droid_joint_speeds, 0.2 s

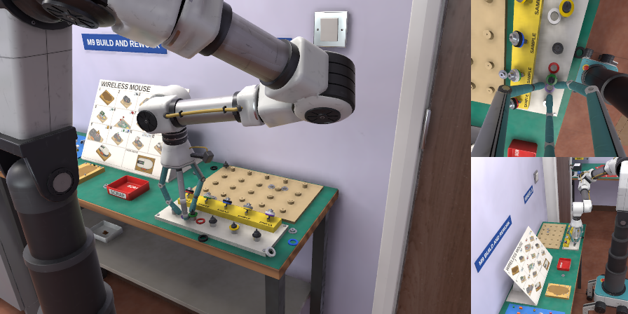R joints 59 30 -109 127 44 -80 -59, 328 -6 26, 5 3 -100, -96 26 -4, 24, tips 0 -18 200, 16 9 199, -16 9 200. Torso joints 487. Camera -268 -622 545, 73 55 -40, 58 -81 -5

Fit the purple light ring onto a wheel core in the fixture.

[-0.02, -0.01, -0.01, -0.03, -0.02, 0.01, -0.01, 0.86, 0.000, 0.000, 0.000, 0.000, 0.000, 0.000, 0.000, 0.000, 0.000, 0.000]
